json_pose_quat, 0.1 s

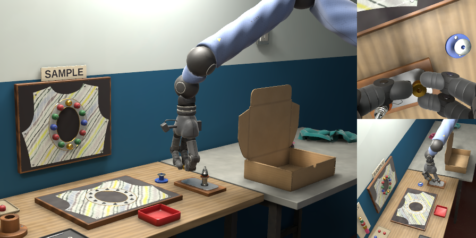R 794 42 57, -1 0 -100, 80 -60 -1, 7, tips 0 -16 158, 15 14 160, -15 13 160. Camera 10 1419 526, 50 -84 -19, -86 -51 2
{"arm": {"position": [0.794, 0.042, 0.057], "rotation": [0.002, -0.896, -0.444, 0.006], "gripper": 0.007, "thumb": [0.000, -0.016, 0.158], "index": [0.015, 0.014, 0.160], "middle": [-0.015, 0.013, 0.160]}}

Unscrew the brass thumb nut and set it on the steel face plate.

{"arm": {"position": [0.796, 0.040, 0.029], "rotation": [0.001, -0.901, -0.433, 0.002], "gripper": 0.000, "thumb": [0.000, -0.013, 0.156], "index": [0.015, 0.011, 0.159], "middle": [-0.015, 0.010, 0.158]}}
